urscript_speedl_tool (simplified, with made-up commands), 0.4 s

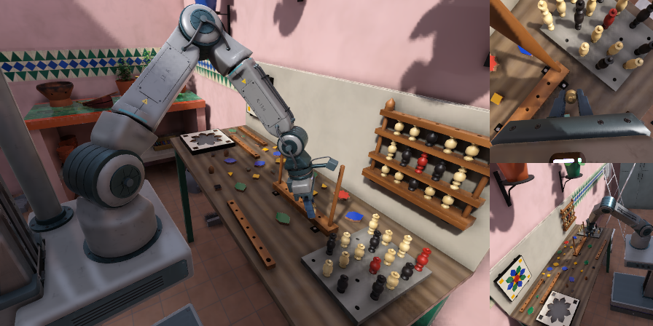R 200 474 580, 32 94 -12, -31 -1 -95, 21. Base. Camera 564, 0 48 88, 100 -1 0

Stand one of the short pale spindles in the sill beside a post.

speedl(in_tool([0.046, -0.114, 0.052, -0.03, -0.01, 0.12]), a=5)
rq_move(255)
set_base([0.000, 0.000, 0.000])
